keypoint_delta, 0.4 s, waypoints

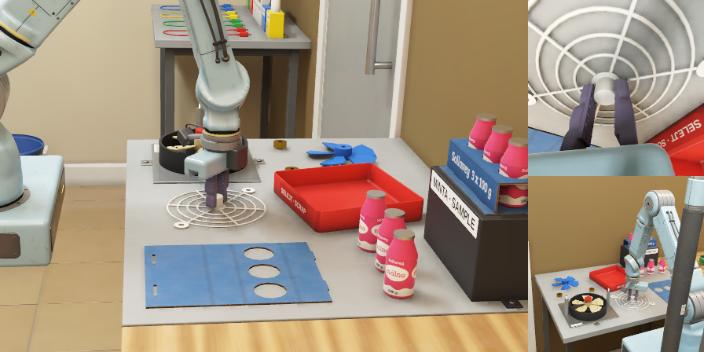R -55 551 1415, 0 100 0, 53 0 85, 20. Base. Camera 572, 1 34 94, 100 -4 0

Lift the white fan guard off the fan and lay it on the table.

R500500500490500484510500516 B500500500
